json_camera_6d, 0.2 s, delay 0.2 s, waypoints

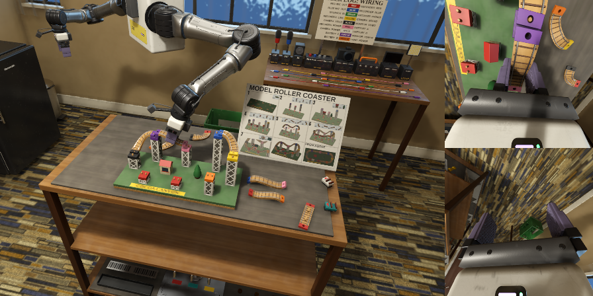R -848 -521 1619, -6 81 58, -55 -51 66, 94. L -186 -41 1122, -36 73 58, 18 -56 81, 29. Base. Camera 782, 6 -81 -58
{"right": {"position": [-0.848, -0.521, 1.619], "rotation": [-0.830, 0.284, -0.480, -0.554, -0.514, 0.655], "gripper": 0.094}, "left": {"position": [-0.186, -0.041, 1.122], "rotation": [-0.917, -0.392, -0.070, 0.178, -0.559, 0.810], "gripper": 0.029}, "base": [0.000, 0.000, 0.000]}

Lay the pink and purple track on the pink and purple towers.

{"right": {"position": [-0.849, -0.520, 1.620], "rotation": [-0.830, 0.284, -0.480, -0.554, -0.514, 0.655], "gripper": 0.094}, "left": {"position": [-0.188, -0.037, 1.125], "rotation": [-0.919, -0.389, -0.064, 0.183, -0.565, 0.805], "gripper": 0.000}, "base": [0.000, 0.000, 0.000]}
